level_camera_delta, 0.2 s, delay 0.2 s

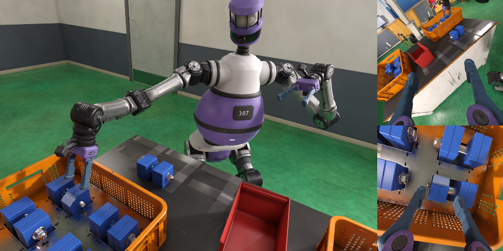R -319 504 537, -18 94 -29, -84 0 54, 62. L 441 318 853, -72 46 -52, -51 17 85, 100. Camera 622, 3 48 88, 100 -6 0

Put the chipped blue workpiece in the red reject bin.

R494533491500500500500
